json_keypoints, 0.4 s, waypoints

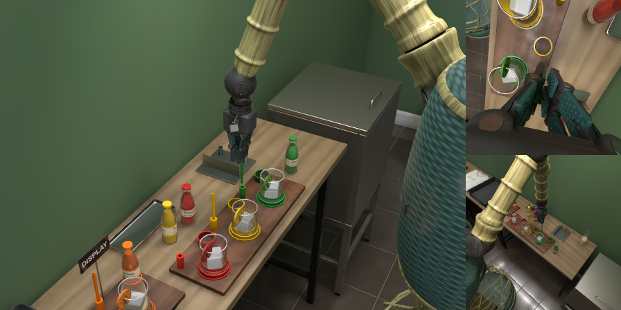R 566 -415 1030, 1 0 -100, 91 -42 1, 6. Base. Camera 463 911 1946, 8 -82 -57, -100 -9 0
{"arm": {"points": [565.7, -414.2, 1149.8, 554.4, -409.3, 1029.7, 578.4, -420.3, 1029.9]}, "base": [0.0, 0.0, 0.000]}

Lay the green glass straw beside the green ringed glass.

{"arm": {"points": [566.0, -414.5, 1141.3, 557.2, -410.6, 1021.3, 575.3, -419.0, 1021.3]}, "base": [-0.3, 0.0, 0.000]}
